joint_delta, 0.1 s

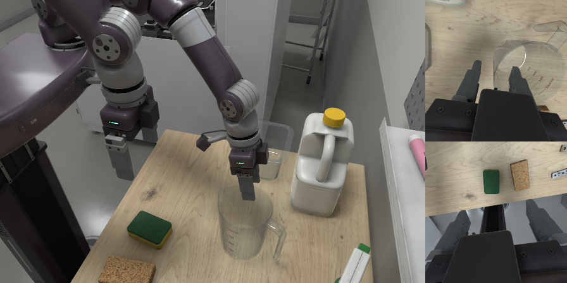R joints -11 14 18 112 0 37 12, 396 -122 304, 0 0 -100, 0 -100 0, 94. L joints -20 67 3 66 0 32 20, 595 -5 144, 20 -7 -98, -1 -100 7, 48. Torso joints 928. Camera 651 -511 722, -21 72 -66, 96 28 0

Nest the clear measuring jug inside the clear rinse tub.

R500499500501500500500500 L500527500477500493499500
